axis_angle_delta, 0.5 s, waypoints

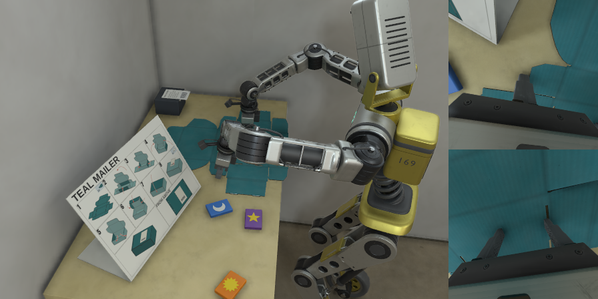R 512 -109 15, 1 0 -100, 32 -95 0, 84. L 508 162 14, 20 7 -98, 32 -95 0, 0. Base. Camera 23 1106 960, 35 -71 -62, -90 -44 0

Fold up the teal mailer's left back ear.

right position: 0.0 0.1 -1.7; rotation: -0.65 0.73 0.23 0.3; gripper: 8.4
left position: 0.5 -1.0 2.0; rotation: -0.26 0.90 -0.34 0.3
base: 0.0 0.0 0.0
